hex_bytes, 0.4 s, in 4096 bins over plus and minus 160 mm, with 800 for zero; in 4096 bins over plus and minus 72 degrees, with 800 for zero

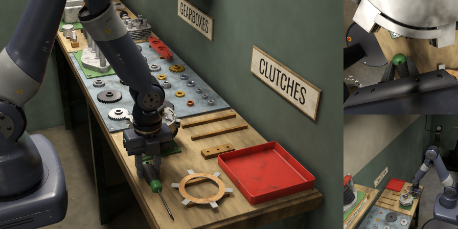R -58 699 906, -1 100 0, 93 1 36, 33. Base. Camera 715, 0 51 86, 100 0 0

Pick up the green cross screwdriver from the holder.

7FE7FD7A28007FF800C0C800800800
